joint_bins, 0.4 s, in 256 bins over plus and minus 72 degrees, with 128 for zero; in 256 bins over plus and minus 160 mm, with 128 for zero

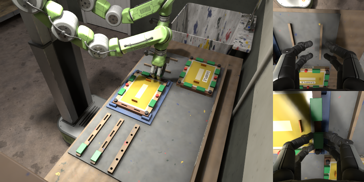R joints -32 36 2 69 130 134 72, 536 82 72, 0 0 -100, 0 100 0, 20, tips 18 -18 146, 18 18 146, -18 18 146, -18 -18 146. L joints 17 -16 65 67 112 157 5, 460 315 130, 0 0 -100, 0 100 0, 30, tips 18 23 146, 18 -23 146, -18 -23 147, -18 23 147. Torso joints 737. Base. Camera 800 -720 813, -31 62 -72, 89 45 0

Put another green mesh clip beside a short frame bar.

128 128 128 128 128 127 128 10 128 128 128 128 128 128 128 128 128 128 128 128 128 128 128 128 128 128 128 61 128 128 128 128 128 128 128 128 128 128 128 128 128 128 128 128
